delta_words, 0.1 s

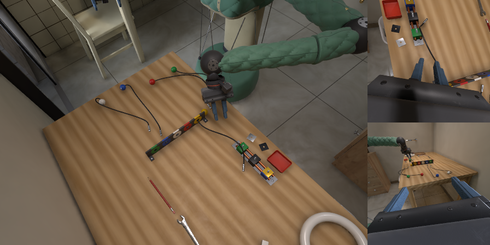R -457 694 1117, 35 16 -92, -91 -18 -38, 110. L 66 789 482, 12 82 -57, -98 0 -21, 25. Camera 1642, -9 86 50, 100 10 0

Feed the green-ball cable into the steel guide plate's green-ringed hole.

R down 1 L left 19 down 2 away 54 tipnear 1 tipright 1
